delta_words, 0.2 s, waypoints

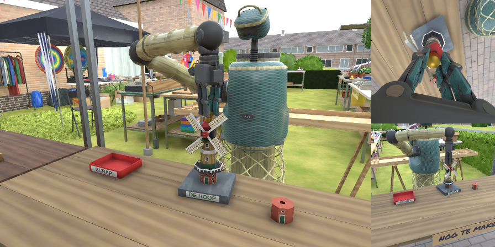R 73 151 769, 0 100 0, 88 0 48, 25. Camera 437, -1 25 97, 100 2 0

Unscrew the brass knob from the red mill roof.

R up 1 near 1 open 10
